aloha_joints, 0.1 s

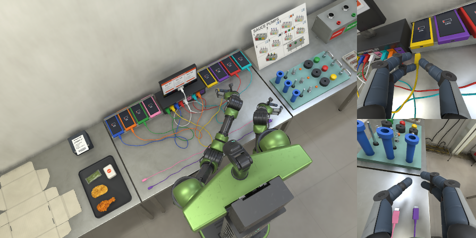R joints 30 -9 142 -14 -80 111, 355 -531 871, -7 -85 -52, -96 -9 28, 17, tips 0 -17 146, 12 16 146, -12 16 147. L joints -53 44 64 -17 -60 113, 643 -297 854, 84 21 -50, 0 -92 -39, 8, tips 0 13 146, 12 -18 146, -12 -7 142. Torso joints 434. Base. Camera -215 277 2608, 42 -13 -90, -47 -88 -10
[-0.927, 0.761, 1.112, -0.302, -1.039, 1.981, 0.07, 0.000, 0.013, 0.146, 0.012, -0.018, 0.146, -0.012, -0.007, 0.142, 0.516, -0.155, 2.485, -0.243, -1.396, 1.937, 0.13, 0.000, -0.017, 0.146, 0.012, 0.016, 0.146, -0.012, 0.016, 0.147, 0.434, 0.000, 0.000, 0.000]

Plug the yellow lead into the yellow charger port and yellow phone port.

[-0.922, 0.768, 1.086, -0.300, -1.020, 1.981, 0.00, 0.000, 0.000, 0.141, 0.012, -0.019, 0.146, -0.012, 0.020, 0.123, 0.516, -0.155, 2.485, -0.243, -1.396, 1.937, 0.13, 0.000, -0.018, 0.146, 0.012, 0.016, 0.147, -0.012, 0.017, 0.147, 0.434, 0.000, 0.000, 0.000]
